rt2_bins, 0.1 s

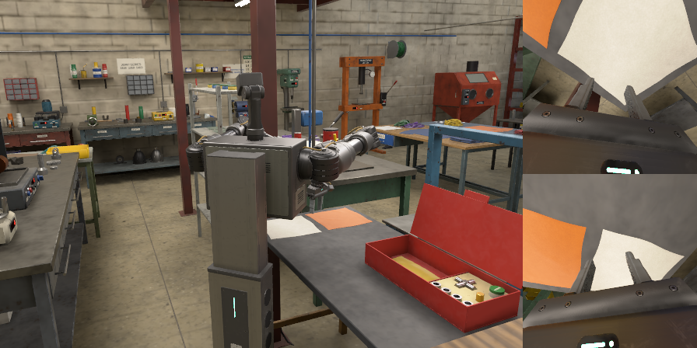R 490 -112 115, 2 7 -100, -95 30 0, 55. L 545 64 115, 2 8 -100, -95 30 0, 55. Base. Camera -1331 -625 773, 89 39 -25, 39 -92 -3

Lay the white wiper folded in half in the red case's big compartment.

0 122 134 125 128 127 117 126 130 130 125 129 128 117 127 128 128 128
